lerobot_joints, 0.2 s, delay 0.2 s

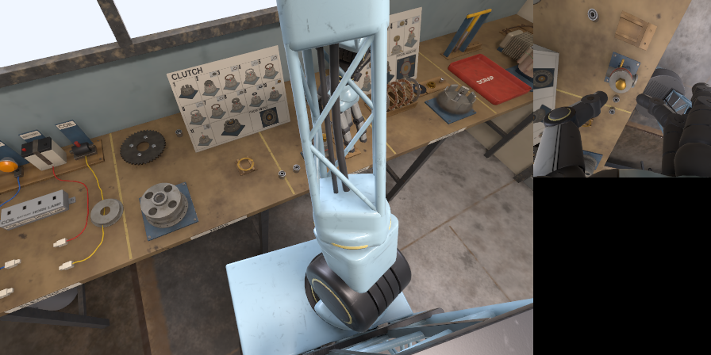R joints -23 24 -52 125 29 43 107, 536 -180 197, 1 0 -100, -90 -43 -1, 49, tips 0 -37 176, 30 116 164, 0 35 178, -30 116 164. Torso joints 499. Camera 7 184 836, 51 -15 -85, -28 -96 0
{"j1.pos": -23.0, "j2.pos": 24.2, "j3.pos": -51.6, "j4.pos": 124.6, "j5.pos": 28.7, "j6.pos": 43.0, "j7.pos": 106.8, "grip.pos": 32, "thumb_x.pos": 0.0, "thumb_y.pos": -37.3, "thumb_z.pos": 175.7, "index_x.pos": 30.3, "index_y.pos": 116.1, "index_z.pos": 164.0, "middle_x.pos": 0.0, "middle_y.pos": 35.1, "middle_z.pos": 178.0, "ring_x.pos": -30.3, "ring_y.pos": 116.0, "ring_z.pos": 164.5, "t1.pos": 498.7}

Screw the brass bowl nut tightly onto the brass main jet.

{"j1.pos": -34.4, "j2.pos": 13.0, "j3.pos": -61.1, "j4.pos": 126.8, "j5.pos": 16.0, "j6.pos": 47.7, "j7.pos": 117.5, "grip.pos": 37, "thumb_x.pos": 0.0, "thumb_y.pos": -41.1, "thumb_z.pos": 175.4, "index_x.pos": 30.3, "index_y.pos": 123.9, "index_z.pos": 157.6, "middle_x.pos": 0.0, "middle_y.pos": 38.2, "middle_z.pos": 177.9, "ring_x.pos": -30.3, "ring_y.pos": 123.3, "ring_z.pos": 158.2, "t1.pos": 498.5}
